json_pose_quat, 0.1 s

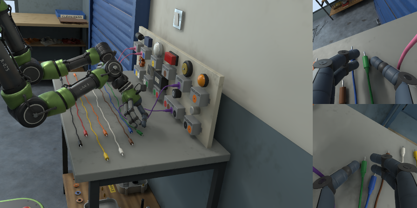R 589 -187 40, 10 -82 -57, -83 -38 40, 19, tips 0 -18 145, 12 18 146, -12 18 147. L 586 444 33, -9 82 -57, 90 -18 -40, 19, tips 0 19 145, 12 -17 147, -12 -18 147. Base. Camera 229 -1190 580, 35 85 -39, 93 -34 9
{"right": {"position": [0.589, -0.187, 0.040], "rotation": [0.385, 0.790, -0.401, 0.260], "gripper": 0.019, "thumb": [0.000, -0.018, 0.145], "index": [0.012, 0.018, 0.146], "middle": [-0.012, 0.018, 0.147]}, "left": {"position": [0.586, 0.444, 0.033], "rotation": [0.414, -0.737, -0.491, -0.212], "gripper": 0.019, "thumb": [0.000, 0.019, 0.145], "index": [0.012, -0.017, 0.147], "middle": [-0.012, -0.018, 0.147]}, "base": [0.000, 0.000, 0.000]}

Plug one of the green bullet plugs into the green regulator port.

{"right": {"position": [0.587, -0.190, 0.025], "rotation": [0.377, 0.801, -0.377, 0.271], "index": [0.012, 0.017, 0.146]}, "left": {"position": [0.586, 0.445, 0.021], "index": [0.012, -0.017, 0.146]}}
